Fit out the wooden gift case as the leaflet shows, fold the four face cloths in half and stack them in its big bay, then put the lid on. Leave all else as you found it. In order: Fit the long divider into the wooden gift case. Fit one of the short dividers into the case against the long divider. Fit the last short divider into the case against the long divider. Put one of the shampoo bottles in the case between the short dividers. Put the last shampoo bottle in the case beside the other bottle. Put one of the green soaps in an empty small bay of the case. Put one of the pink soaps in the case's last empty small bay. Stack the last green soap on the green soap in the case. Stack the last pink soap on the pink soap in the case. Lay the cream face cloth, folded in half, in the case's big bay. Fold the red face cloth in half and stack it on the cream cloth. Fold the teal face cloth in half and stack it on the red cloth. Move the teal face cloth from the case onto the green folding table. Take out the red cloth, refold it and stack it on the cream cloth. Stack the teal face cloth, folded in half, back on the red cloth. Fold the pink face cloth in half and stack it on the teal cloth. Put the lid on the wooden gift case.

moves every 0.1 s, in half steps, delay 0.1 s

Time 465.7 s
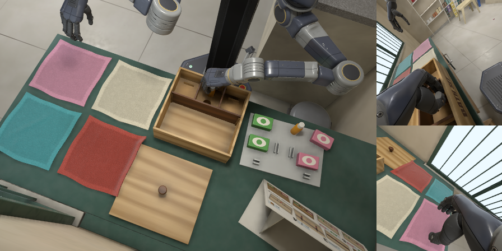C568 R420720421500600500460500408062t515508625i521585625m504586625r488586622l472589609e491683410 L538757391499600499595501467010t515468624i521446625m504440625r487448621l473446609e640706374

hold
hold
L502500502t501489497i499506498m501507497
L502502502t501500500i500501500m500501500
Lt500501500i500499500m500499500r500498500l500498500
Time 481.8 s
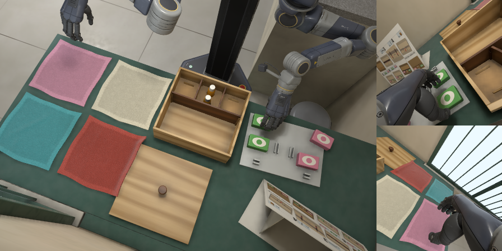C568 R420720421500600500460500408062t515508625i521585625m504586625r488586622l472589609e491683410 L590762361499600500530500595068t515495624i521411625m504411625r487411622l473412609e673712414

L500544502
L500532502
L500518502
hold
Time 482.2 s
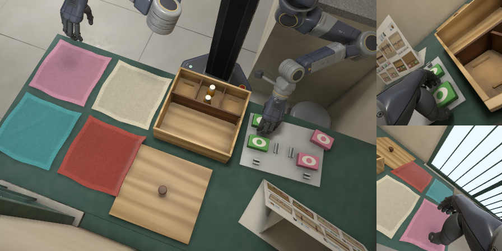C568 R420720421500600500460500408062t515508625i521585625m504586625r488586622l472589609e491683410 L590771361499600500530500595069t515495624i521411625m504411625r487411622l473412610e672717415

hold
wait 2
Lt500494500i500505500m500504500r501504500l499501500
Li500506500m500505500r501505500l499502500
Lt500494500i500506500m500505500r500505500l499501499
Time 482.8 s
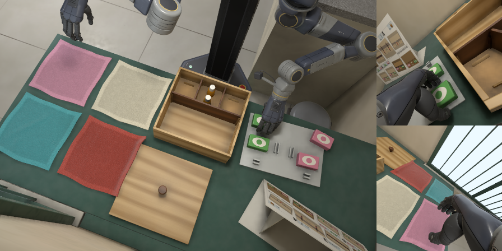C568 R420720421500600500460500408062t515508625i521585625m504586625r488586622l472589609e491683410 L590771361499600500530500595064t515492624i521414625m504413625r487413622l473415610e672717415

Lt500495500i500506500m500505500r500505500l499498499
Lt500495500i500506500m500505500r500505500l499497498
Lt500496500i500505500m500505500r500505500l499496498
Lt500496500i500500501m500505500r500505500l499492498
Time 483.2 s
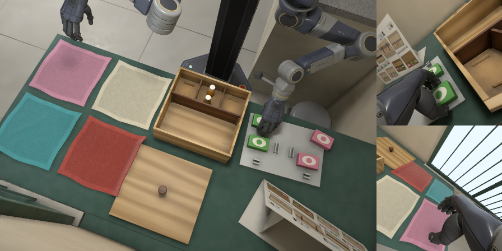C568 R420720421500600500460500408062t515508625i521585625m504586625r488586622l472589609e491683410 L590771361500600500530500595051t515486624i521420625m504419625r488419622l473418611e672717415

Lt500501500i500499500m500505500r500505500
Lt500499500i500501500m500499500r500505500
Lt500493500i500504500m500501500r500501500
Lt501485498i500507499m500501499r500501500
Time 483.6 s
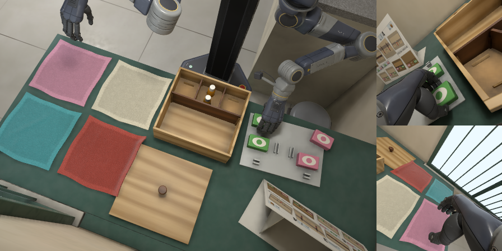C568 R420720421500600500460500408062t515508625i521585625m504586625r488586622l472589609e491683410 L590771361499600500530500595051t515487624i521421625m504422625r488424622l472410609e672717415

Lt501483498i499508499m500504499r500502500
hold
Li500510499m500505500r500503499
Lt500485498i500510499r500504499
Lm500505499
Lr500503500
L500496504
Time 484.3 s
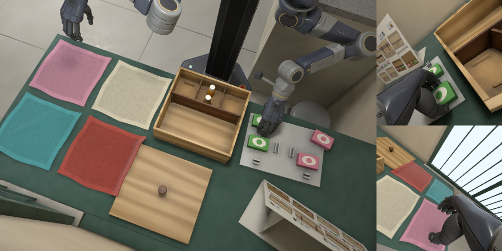C568 R420720421500600500460500408062t515508625i521585625m504586625r488586622l472589609e491683410 L590771361500600500530500595047t516485624i521422625m504423625r487424621l472410609e672717415

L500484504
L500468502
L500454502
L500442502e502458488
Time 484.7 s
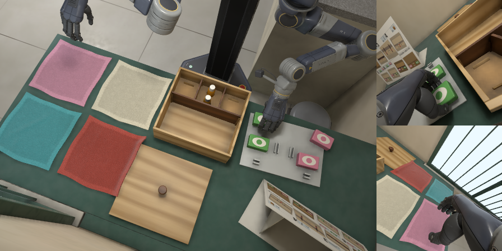C568 R420720421500600500460500408062t515508625i521585625m504586625r488586622l472589609e491683410 L590765361499600500530500595047t516485624i521422625m504423625r487424622l472410609e672714415

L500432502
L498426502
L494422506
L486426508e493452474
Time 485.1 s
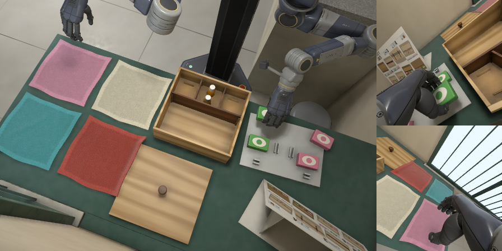C568 R420720421500600500460500408062t515508625i521585625m504586625r488586622l472589609e491683410 L589750361499600500530500595038t515478624i521427625m504425625r487425622l472410609e673704412

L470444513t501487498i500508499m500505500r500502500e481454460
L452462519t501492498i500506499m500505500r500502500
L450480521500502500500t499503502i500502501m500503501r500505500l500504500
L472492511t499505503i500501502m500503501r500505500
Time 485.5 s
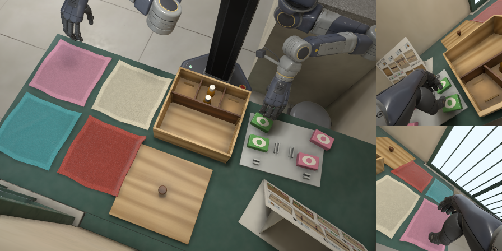C568 R420720421500600500460500408062t515508625i521585625m504586625r488586622l472589609e491683410 L581741364500600500531500595018t516466622i521435624m504430624r487428622l473411609e667696402

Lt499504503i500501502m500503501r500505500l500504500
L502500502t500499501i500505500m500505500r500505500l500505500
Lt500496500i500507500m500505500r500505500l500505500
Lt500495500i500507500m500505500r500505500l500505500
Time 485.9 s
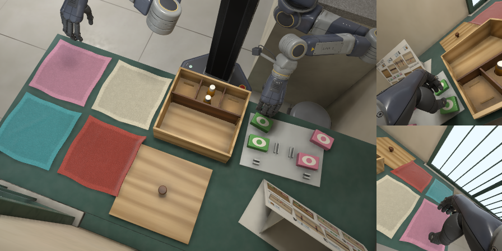C568 R420720421500600500460500408062t515508625i521585625m504586625r488586622l472589609e491683410 L580741365500600500531500595017t515469625i521438626m504435625r487435622l473418609e667696401

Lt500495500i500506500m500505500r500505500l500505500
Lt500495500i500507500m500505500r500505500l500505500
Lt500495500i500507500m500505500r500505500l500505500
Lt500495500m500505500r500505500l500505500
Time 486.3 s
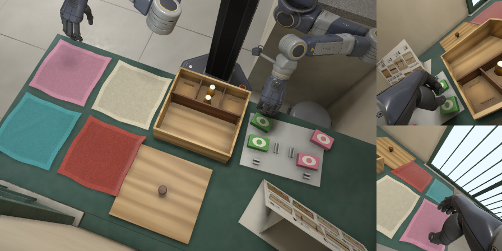C568 R420720421500600500460500408062t515508625i521585625m504586625r488586622l472589609e491683410 L580741365500600500531500595005t515463625i521446626m504441625r487441622l472424609e667696401

Lt500503500i500498500m500499500r500499500l500511500
L504502500500504500500t499513500i500485500m500489500r500491500l500504500
L508506498500508500500t500521500i500475500m500481500r500480500l500493500
L514512498500510500500t500526500i500469500m500478500r500476500l499481500
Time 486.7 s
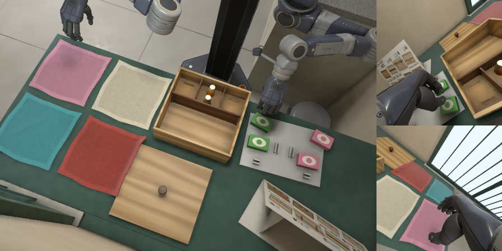C568 R420720421500600500460500408062t515508625i521585625m504586625r488586622l472589609e491683410 L581742364500600500534500594024t515473625i521435626m504433625r487434622l472429609e668697402

L518516496500514500500t500521499i500478499m500484500r500482500l500484500
L518518494500516500500i500488499m500487500r500487500l501491500
L520520492500518500500
L520522492500518500500l501498499
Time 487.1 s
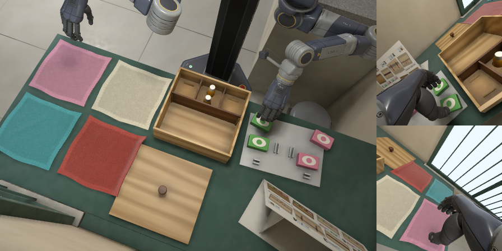C568 R420720421500600500460500408062t515508625i521585625m504586625r488586622l472589609e491683410 L585746363500600500545500590064t515493624i521413625m504414626r487413622l472412610e672703410

L520522494500518500500i500499500l500498499
L518526496500516500500
L514530496498512500500e509516526
L510534496498508500500e506516518
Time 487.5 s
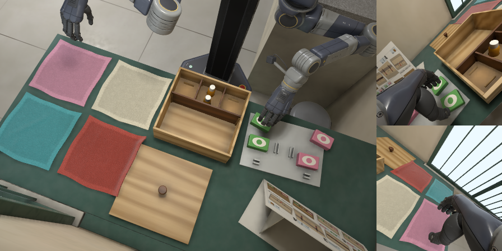C568 R420720421500600500460500408062t515508625i521585625m504586625r488586622l472589609e491683410 L589752361500600500555500584066t515494624i521413625m504413626r487412622l473413610e674708417

L508538498500506500500
L504542500500504500500
L502544500
L500544502
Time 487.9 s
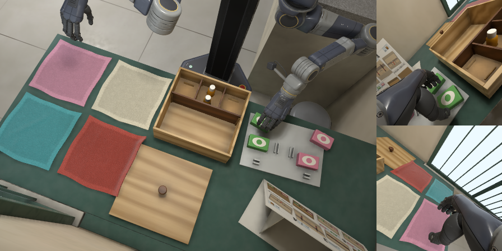C568 R420720421500600500460500408062t515508625i521585625m504586625r488586622l472589609e491683410 L590761360500600500557500582066t515494624i521412625m504413626r487412622l473413610e674713419

L500542504
L500536504
L502532502
L500526502
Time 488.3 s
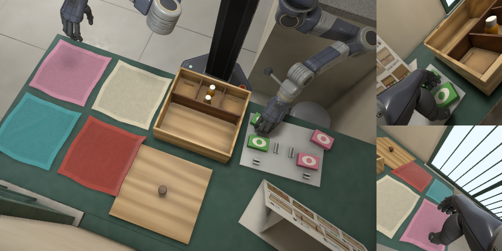C568 R420720421500600500460500408062t515508625i521585625m504586625r488586622l472589609e491683410 L590770360500600500557500582066t515494624i521412625m504413626r487412622l473413610e674719421

L500520502
L500510502
L500502502
hold
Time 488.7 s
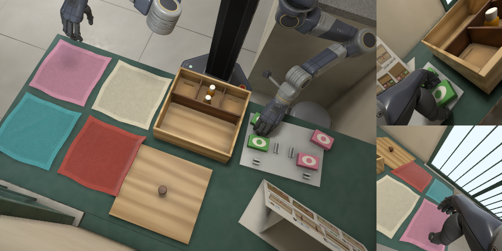C568 R420720421500600500460500408062t515508625i521585625m504586625r488586622l472589609e491683410 L590773360500600500557500582066t515494624i521412625m504413626r487412622l473413610e673721422

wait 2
Lt500495501i500503500m500503500r500503500l499499499
Lt500493501i500505500m500505500r500505500l499501499
Lt500494500m500505500l499500499
Li500505500m500505500r500505500l499498499
Lt500497500i500505500m500505500r500505500l499497498
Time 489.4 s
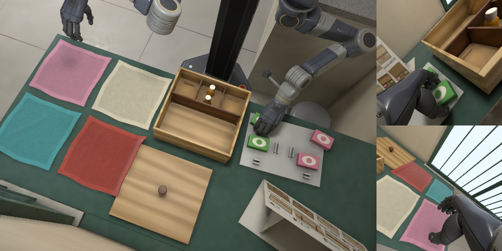C568 R420720421500600500460500408062t515508625i521585625m504586625r488586622l472589609e491683410 L590773360500600500557500582055t515487625i521417625m504417626r487417622l473417611e673721421

Lt500496500i500505500m500505500r500505500l499497498
Lt500496500i500505500m500506500r500505500l499492498
Lt500501500i500501500m500501500r500506500
Lt501487498i500506499m500503499l499494498
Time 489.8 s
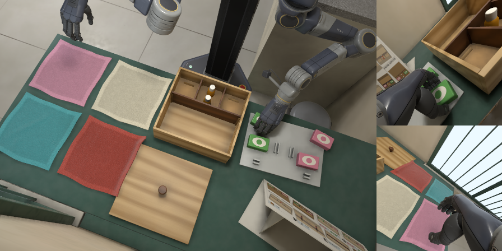C568 R420720421500600500460500408062t515508625i521585625m504586625r488586622l472589609e491683410 L590773360500600500557500582049t515486625i521421626m504422626r487423622l473414610e673721421

Lt502472494i500513498m500506498r500504499
Lt503460488i500519496m501510497r500505499l500502500
Lr501506499l500503501
Lt502461488i499522495m501512497l500503501
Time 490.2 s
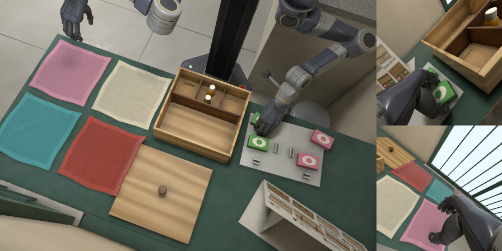C568 R420720421500600500460500408062t515508625i521585625m504586625r488586622l472589609e491683410 L590773360500600500557500582046t516483624i521422625m504423625r487424622l472412609e673721422

Lt502462488m500512497
hold
hold
L500494502
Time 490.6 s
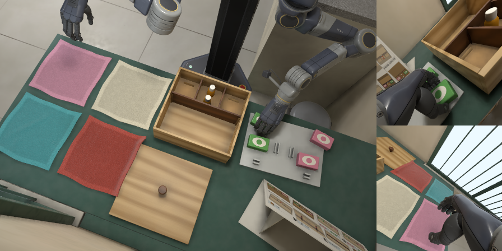C568 R420720421500600500460500408062t515508625i521585625m504586625r488586622l472589609e491683410 L590773360500600500557500582046t516483624i520422625m504423625r488424622l472414610e673721422

L500488502
L500484502
L500482502
L500480502e502482492
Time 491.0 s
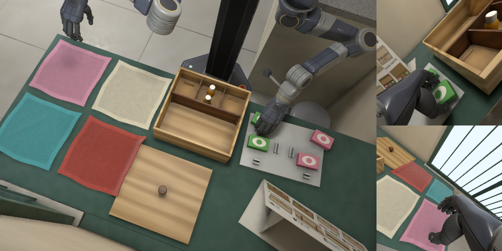C568 R420720421500600500460500408062t515508625i521585625m504586625r488586622l472589609e491683410 L590770360500600500557500582046t516483624i520422625m504423625r488424622l472414610e673719421

L500482502
L500484502
L500486502
L500490502
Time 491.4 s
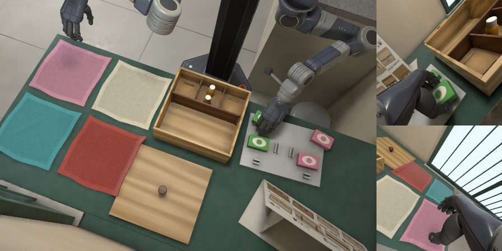C568 R420720421500600500460500408062t515508625i521585625m504586625r488586622l472589609e491683410 L590767360500600500557500582046t516483624i520422625m504423625r488424622l472414610e674717420

Lt501462488
hold
hold
L500488502
L500476502
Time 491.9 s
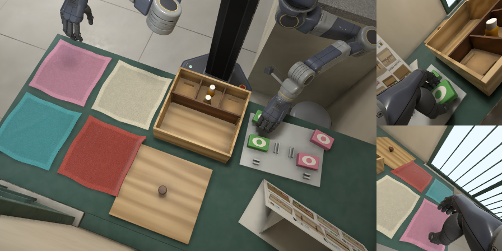C568 R420720421500600500460500408062t515508625i521585625m504586625r488586622l472589609e491683410 L590766360500600500557500582046t516483624i520422625m504423625r488424622l472414610e674716420

L500466502
L498458502
L498450502
L500444502t500462488i500522495e502460490
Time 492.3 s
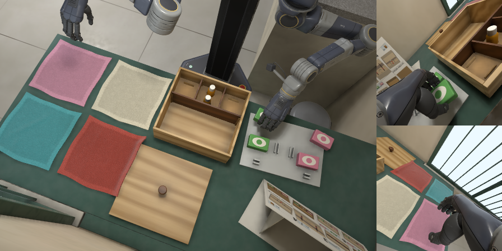C568 R420720421500600500460500408062t515508625i521585625m504586625r488586622l472589609e491683410 L590758360500600500557500582046t516483624i520422625m504423625r488424622l472414610e674711419

L496442504
L490444506
L480454512
L466464515500498500500
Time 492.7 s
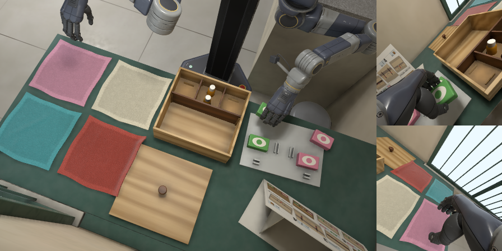C568 R420720421500600500460500408062t515508625i521585625m504586625r488586622l472589609e491683410 L588747361500600500557500582046t515483624i521422625m504423625r488424622l472414610e674704415

L452478521500496500500
L441490525500494500500e469468433
L435496529500494500500
L433498531500496500500
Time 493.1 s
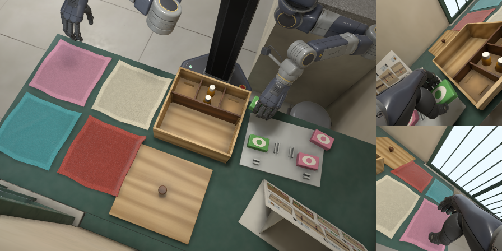C568 R420720421500600500460500408062t515508625i521585625m504586625r488586622l472589609e491683410 L577743365500600500554500584046t515483624i521422625m504423625r488424622l472414610e668698402

L433498529500496500500
L433498529500494500500
L431498529500494500500e420470420
L431498531500496500500
